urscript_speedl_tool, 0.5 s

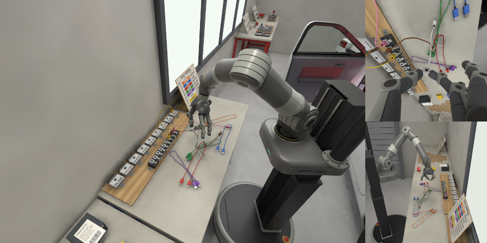R 65 721 802, -23 95 -20, 69 2 -72, 12, tips 0 -20 176, 30 94 176, 0 16 178, -30 94 176. Base. Camera 951, 0 65 76, 100 1 0

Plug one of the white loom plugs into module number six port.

speedl(in_tool([-0.039, 0.060, -0.149, -0.50, 0.31, -0.95]), a=5)
rq_move(255)
set_thumb([0.000, 0.000, 0.000])
set_index([0.000, 0.000, 0.000])
set_middle([0.000, 0.000, 0.000])
set_ring([0.000, 0.000, 0.000])
set_base([0.000, 0.000, 0.000])
